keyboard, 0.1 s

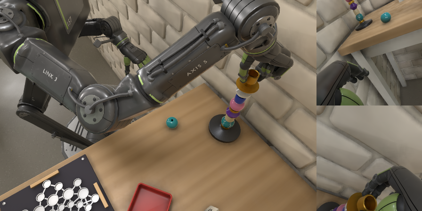R 225 390 352, -2 100 -1, 93 2 37, 22, tips 17 27 124, 24 65 125, 6 64 124, -10 40 60, -21 39 54. L -79 690 617, 13 95 -30, -82 27 50, 96, tips 15 12 123, 21 -106 124, 4 -106 125, -13 -107 122, -28 -104 102. Base. Camera 1553, 1 83 56, 100 -1 0

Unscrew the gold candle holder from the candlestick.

R> q10 x15 ring 0 1 -2 little 0 1 -1
